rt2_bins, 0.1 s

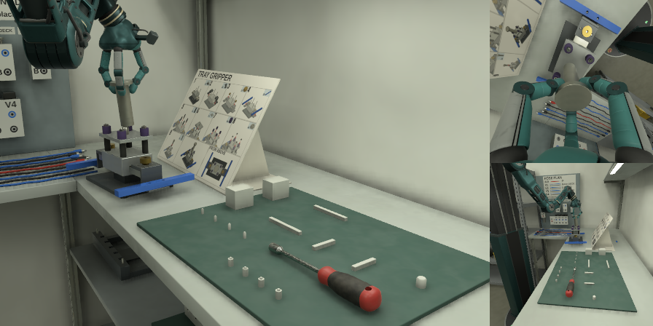R 262 457 239, 0 0 -100, -95 -31 0, 27, tips 0 -21 149, 19 11 150, -20 11 150. Base. Camera 197 -730 361, 29 92 -26, 95 -30 0

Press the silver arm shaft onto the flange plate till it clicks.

0 128 127 129 128 128 128 234 128 128 128 128 128 128 128 128 128 128 128 128
